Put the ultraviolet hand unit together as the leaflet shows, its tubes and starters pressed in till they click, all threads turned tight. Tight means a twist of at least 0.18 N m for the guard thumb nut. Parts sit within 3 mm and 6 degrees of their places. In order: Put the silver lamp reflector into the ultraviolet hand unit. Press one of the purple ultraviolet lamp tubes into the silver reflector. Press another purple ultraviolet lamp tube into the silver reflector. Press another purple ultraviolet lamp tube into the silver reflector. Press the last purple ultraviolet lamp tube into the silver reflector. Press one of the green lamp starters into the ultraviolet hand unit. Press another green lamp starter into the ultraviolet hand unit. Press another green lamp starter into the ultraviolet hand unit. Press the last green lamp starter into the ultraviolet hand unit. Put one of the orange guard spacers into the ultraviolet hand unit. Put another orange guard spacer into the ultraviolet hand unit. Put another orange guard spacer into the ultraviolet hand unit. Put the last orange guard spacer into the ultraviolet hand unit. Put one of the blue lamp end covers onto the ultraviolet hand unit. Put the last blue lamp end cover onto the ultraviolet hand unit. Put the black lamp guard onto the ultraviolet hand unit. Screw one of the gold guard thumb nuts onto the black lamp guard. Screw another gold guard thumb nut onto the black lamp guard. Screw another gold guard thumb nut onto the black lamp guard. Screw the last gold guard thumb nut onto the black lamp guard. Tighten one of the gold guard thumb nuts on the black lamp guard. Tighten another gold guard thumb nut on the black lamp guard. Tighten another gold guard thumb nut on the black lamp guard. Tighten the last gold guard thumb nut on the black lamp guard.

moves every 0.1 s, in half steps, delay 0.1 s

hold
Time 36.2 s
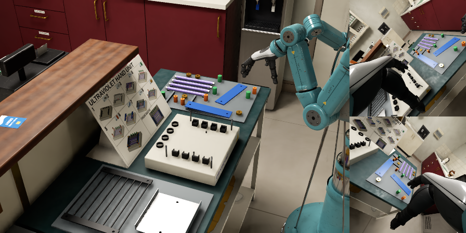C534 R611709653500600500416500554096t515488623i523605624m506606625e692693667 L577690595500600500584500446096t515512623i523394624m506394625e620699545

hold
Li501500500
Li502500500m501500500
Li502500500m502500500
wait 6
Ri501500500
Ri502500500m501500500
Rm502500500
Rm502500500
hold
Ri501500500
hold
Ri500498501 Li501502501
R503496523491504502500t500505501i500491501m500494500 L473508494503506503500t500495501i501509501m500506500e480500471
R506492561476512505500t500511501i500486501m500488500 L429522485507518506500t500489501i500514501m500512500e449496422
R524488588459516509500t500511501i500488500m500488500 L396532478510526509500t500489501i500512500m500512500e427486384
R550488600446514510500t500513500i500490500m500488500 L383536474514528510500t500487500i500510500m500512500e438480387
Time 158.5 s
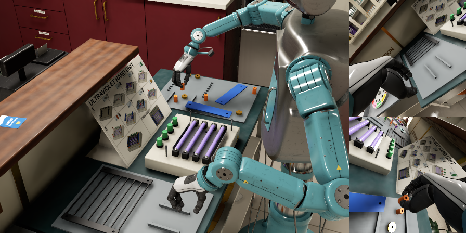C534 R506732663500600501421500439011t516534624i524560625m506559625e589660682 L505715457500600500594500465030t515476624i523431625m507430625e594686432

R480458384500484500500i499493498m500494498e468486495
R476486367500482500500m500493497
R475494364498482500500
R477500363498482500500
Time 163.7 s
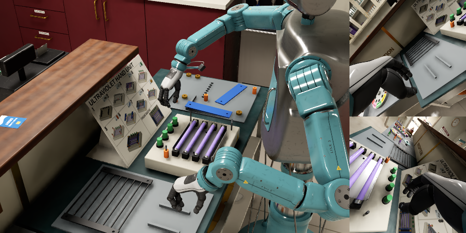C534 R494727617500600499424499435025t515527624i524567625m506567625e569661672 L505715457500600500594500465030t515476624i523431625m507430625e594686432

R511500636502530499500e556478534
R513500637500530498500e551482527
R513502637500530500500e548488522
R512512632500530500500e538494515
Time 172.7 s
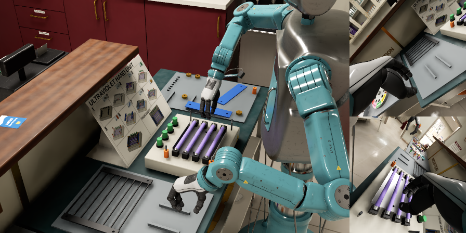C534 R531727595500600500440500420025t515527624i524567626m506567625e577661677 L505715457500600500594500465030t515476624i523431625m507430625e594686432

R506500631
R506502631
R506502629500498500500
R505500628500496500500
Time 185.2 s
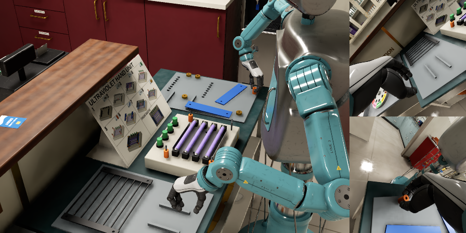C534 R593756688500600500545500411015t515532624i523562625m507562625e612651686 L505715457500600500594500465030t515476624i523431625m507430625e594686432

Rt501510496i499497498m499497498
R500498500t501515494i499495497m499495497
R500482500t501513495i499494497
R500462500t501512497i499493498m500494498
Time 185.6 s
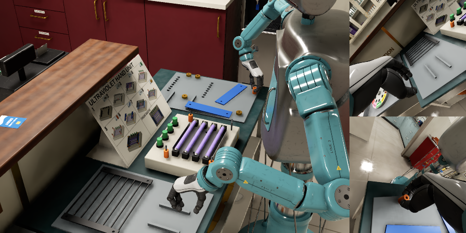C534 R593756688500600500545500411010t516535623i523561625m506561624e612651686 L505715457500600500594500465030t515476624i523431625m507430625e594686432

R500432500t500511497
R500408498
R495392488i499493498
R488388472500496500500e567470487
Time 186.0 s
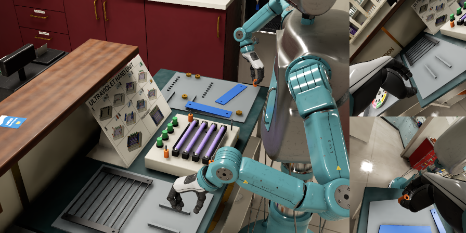C534 R593743688500600500545500411010t516536624i523561625m506561625e621645686 L505715457500600500594500465030t515476624i523431625m507430625e594686432

R475412443500492500500e546484488
R462442411498488500500e515496495
R452472390498484500500e483506504
R447492385498484500500
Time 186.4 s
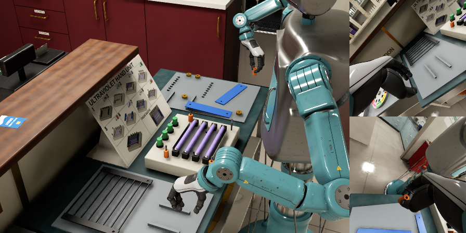C534 R588725677500600501549501413010t516536624i524560625m506560625e631640684 L505715457500600500594500465030t515476624i523431625m507430625e594686432

R448500383498484500500
R450500383498484500500
R450500381498484500500
R448500381498484500500
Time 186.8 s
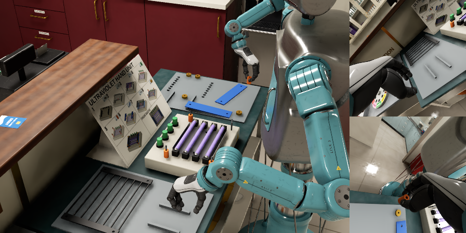C534 R578724653500600501559500420010t516536624i524560625m506560625e620644686 L505715457500600500594500465030t515476624i523431625m507430625e594686432

R448500383500484502500
R448500383500484502500e380530486
R450500383498486500500e373528474
R450500383498484500500e368528458
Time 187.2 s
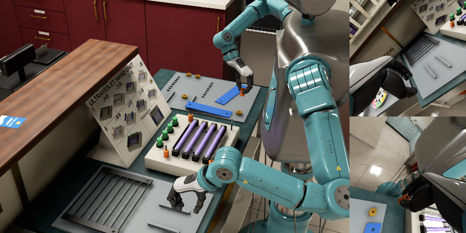C534 R567724628500600501569501427010t516536624i524560625m506560625e597651685 L505715457500600500594500465030t515476624i523431625m507430625e594686432

R449500385498484500500
R450502390500486502500
R465514416500490502500
R478526447498494501500
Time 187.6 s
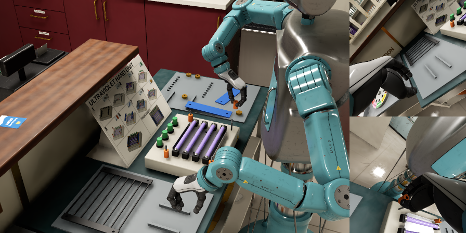C534 R556724604500600501576500435010t516536624i524560625m506560625e570657674 L505715457500600500594500465030t515476624i523431625m507430625e594686432

R491520477498496500500
R497508493
hold
hold
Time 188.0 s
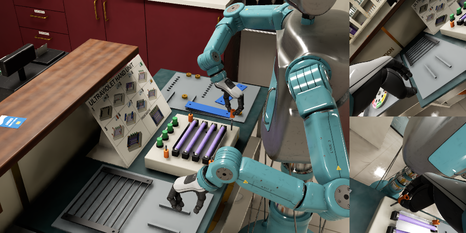C534 R554728597500600500578500438010t516536624i524560625m506560625e563660669 L505715457500600500594500465030t515476624i523431625m507430625e594686432

Rt499511496m500493497
hold
hold
R500510502
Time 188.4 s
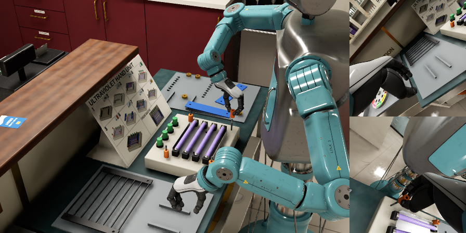C534 R554728597500600500578500438010t515535624i524560625m506560624e564660669 L505715457500600500594500465030t515476624i523431625m507430625e594686432

R501522504500502502500
R501524502
R500518502
R500510500
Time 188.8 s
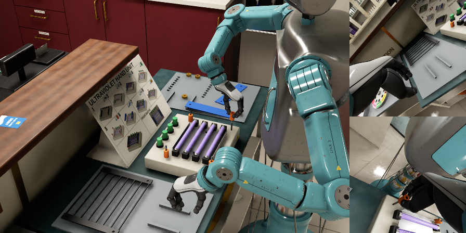C534 R554731597499600500578500437010t515535624i524560625m506560624e564662669 L505715457500600500594500465030t515476624i523431625m507430625e594686432

hold
hold
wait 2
R500530500e496508493
R500558500
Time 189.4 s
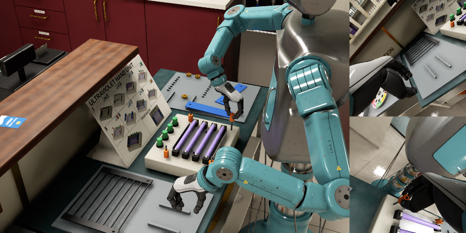C534 R554732597499600500578500437010t515535624i524560625m506560624e564663669 L505715457500600500594500465030t515476624i523431625m507430625e594686432

R500560500
R500544500t500509497i499495499m500495498
R500524500t500503499i500498499m500498499
R500504500t500499500i500501500m500501500
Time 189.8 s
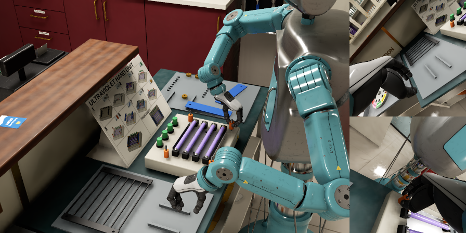C534 R554743597500600500578500437010t515535624i524560625m506560624e564667666 L505715457500600500594500465030t515476624i523431625m507430625e594686432

R500486500t500499500i500502500
R500474500t500499500i500502500m500502500
R500456500t500498500i500502500m500503500
R500440500t500498500i500502500
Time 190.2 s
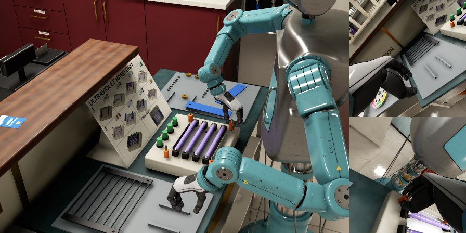C534 R554741597499600500578500437014t515533624i524562625m506562625e564666667 L505715457500600500594500465030t515476624i523431625m507430625e594686432

R500436500
R500442500t500497500m500501500e498468510
R500466500i500501500
R500488500i500502500m500501500
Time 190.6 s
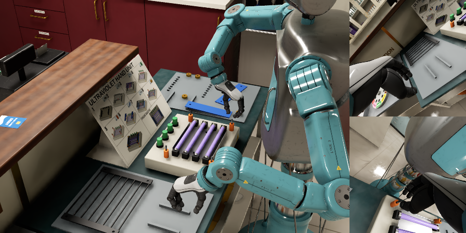C534 R554729597499600500578501437018t515531624i524564625m506564625e564661669 L505715457500600500594500465030t515476624i523431625m507430625e594686432

Rt501498501
Rm500501501
R500500500
Rt500499500i500502501m500499500
Rt500491502i499512503m499492494
Rt499477502i497526503m499479476
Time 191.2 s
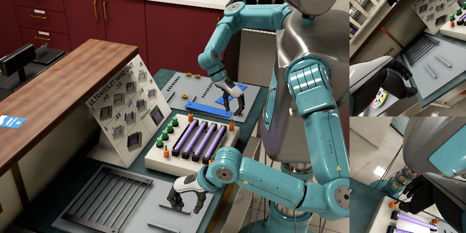C534 R554727597499600500578500437023t515527625i524566625m506566625e564660669 L505715457500600500594500465030t515476624i523431625m507430625e594686432

Rt500467499i494531499m500478459
Rt500469497i495527496m501488463
Ri494515495m501499475
Rm500501489
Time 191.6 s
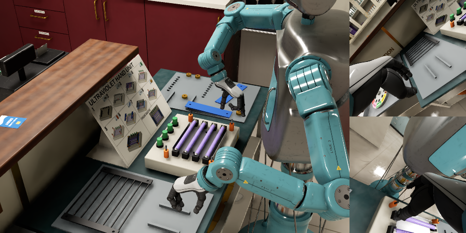C534 R554727597499600500578500437057t515497625i519597627m506542587e564660669 L505715457500600500594500465030t515476624i523431625m507430625e594686432

Rm500500494
hold
Ri500504499
hold
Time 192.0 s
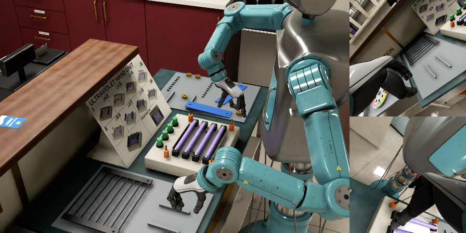C534 R554727597499600500578500437069t515488623i515602625m506543575e564660669 L505715457500600500594500465030t515476624i523431625m507430625e594686432

hold
R508500545502500499500t500508501i500496501
R513500592503500497500t501513501i500489501
R519500620505500495500t501515500i500488501
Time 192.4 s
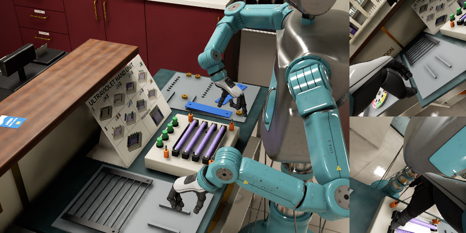C534 R554727600500600501578501437069t515490623i515604624m506543574e566659671 L505715457500600500594500465030t515476624i523431625m507430625e594686432

R520500624505500495500t500512495i500487495
R520500626505500495500t500511489i500487488e575472538
R520500626507500496500t499504494i499494493e569472531
R520500626507500496500t500503494i500497492e564476523
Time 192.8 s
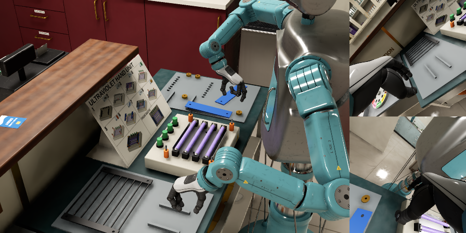C534 R558727626503600503578500437041t516508620i515585620m506543574e583654681 L505715457500600500594500465030t515476624i523431625m507430625e594686432

R519500628507500496500t500502498i500499500
R519500628507500496500t500506498i501495500m500500498
R520502626508500494500t500502499i500498500m500501500
R518502625508500494500t500504499i500495498m500500498
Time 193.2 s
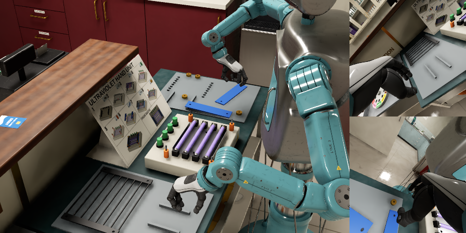C534 R562727652506600507578500437035t516512614i515581615m506543574e596650685 L505715457500600500594500465030t515476624i523431625m507430625e594686432

R518504625507500496500t500507498i500493497m500500497
R519516620507500496500t500509499i501492498
R516534607507500496500t500496498i500505499m500500502
R509560574
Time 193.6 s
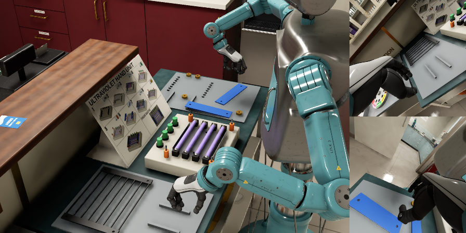C534 R566729678510599511577499436024t516519613i516574613m506544571e601649686 L505715457500600500594500465030t515476624i523431625m507430625e594686432

R504580542e463524491
R500584516
R497572505
R500544500
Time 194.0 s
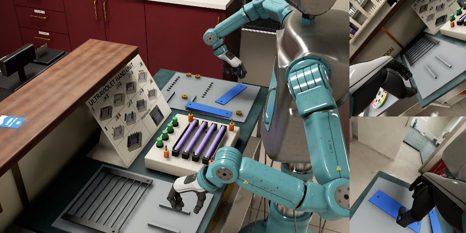C534 R568743689511599512577499436035t516512611i515581612m506544574e595654685 L505715457500600500594500465030t515476624i523431625m507430625e594686432

R500516498502500500500
hold
hold
hold
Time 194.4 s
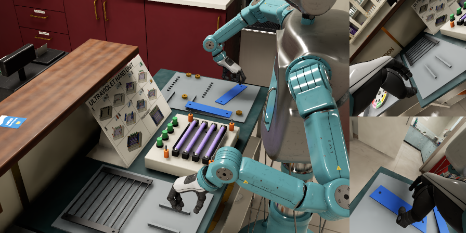C534 R568749689511598513577500436035t516512611i515581612m506544574e592657683 L505715457500600500594500465030t515476624i523431625m507430625e594686432

R500524502
R500546500
R500558498
R500556500
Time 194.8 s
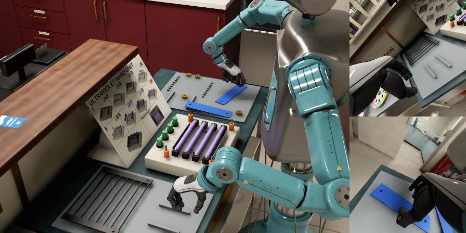C534 R568753689511598513577500436035t516512611i515581612m506544574e590660682 L505715457500600500594500465030t515476624i523431625m507430625e594686432

R500548500
R500536500
R500520500
hold
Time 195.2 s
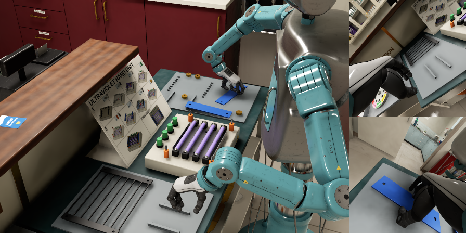C534 R568763689511598513577500436035t516512611i515581612m506544574e586666679 L505715457500600500594500465030t515476624i523431625m507430625e594686432

Rt500505496i500495495
hold
R500504500i501496496
Rt500504498i500497499
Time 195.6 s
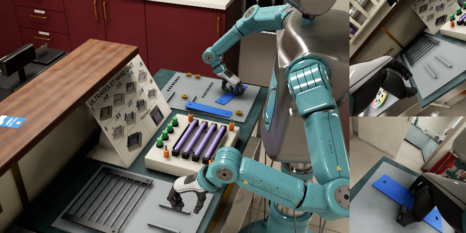C534 R568764689511598513577500436029t516516608i516577608m506544574e586667679 L505715457500600500594500465030t515476624i523431625m507430625e594686432

Rt500502499
Rt500503499i500496499m500500498
Rt500504500i501495499m500500497
Rt500505499i501494499m500500497
R500494500i501493499m500500497
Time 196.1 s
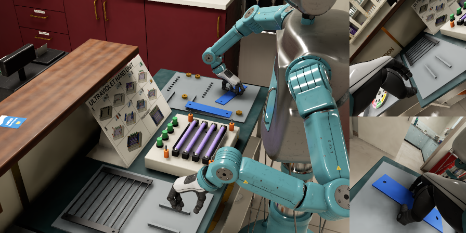C534 R568764689511598513577500436028t516518607i516577608m506544572e585667678 L505715457500600500594500465030t515476624i523431625m507430625e594686432

R500486500t501506498i501493498m500500497
R500472500
R500458500t500508498i501491497m500500497e515466516
R500438500
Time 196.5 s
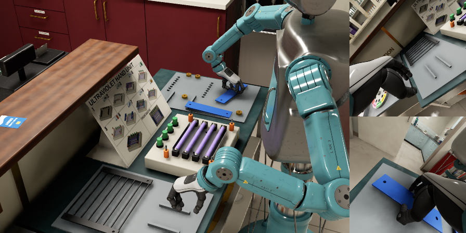C534 R568761689511598513577500436027t517518607i516577608m506544569e587665680 L505715457500600500594500465030t515476624i523431625m507430625e594686432

R500418500i501490497m500500497
R499406496
R495402486500502500500t500508498m500500497
R487412468500508500500
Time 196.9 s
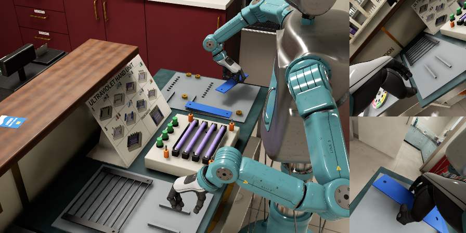C534 R568745689511598514577501436027t517518607i516577608m506544566e594655684 L505715457500600500594500465030t515476624i523431625m507430625e594686432

R476432445499516498500
R468456425499520498500m500501499
R465480414498524500500
R462494409500524500500e474500496
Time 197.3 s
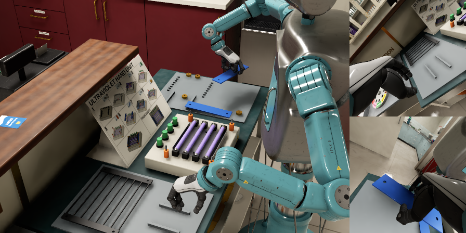C534 R563731678512598513571500430027t517518607i516577608m506544563e598650686 L505715457500600500594500465030t515476624i523431625m507430625e594686432

R462500407498524500500e466500494
R462500407498524500500
R462500407498526500500
R462500407500526500500
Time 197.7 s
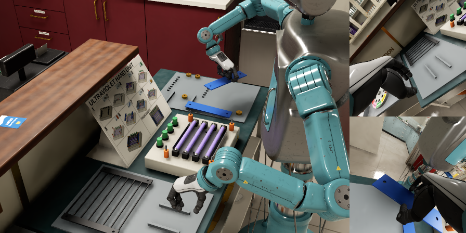C534 R556730659514598510558500418028t517518607i516577608m506545563e592651684 L505715457500600500594500465030t515476624i523431625m507430625e594686432

R462500407500526502500
R463500405500524502500
R462500407498524501500
R462500407498524500500e457510482
